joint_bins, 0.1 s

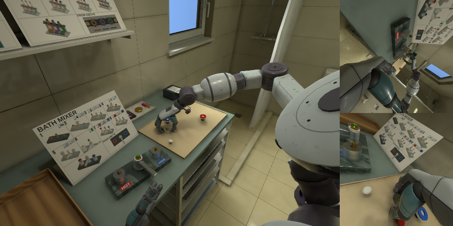R joints 140 53 -115 102 91 -39 8, 800 -203 830, 0 0 -100, 76 65 0, 47, tips 21 25 153, 33 92 154, 9 92 154. L joints 26 28 21 137 108 -71 114, 503 179 972, 7 -85 52, -45 44 78, 119, tips 21 14 152, 30 -130 154, 6 -130 154. Torso joints 287. Base. Camera 236 388 1504, 56 -61 -56, -75 -67 -1

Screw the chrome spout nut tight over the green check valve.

128 128 128 128 128 128 128 92 128 131 128 127 126 128 128 125 128 128 128 128 128 128 128 128 255 128 128 128 128 128 128 128 128 128 128 128 128 128
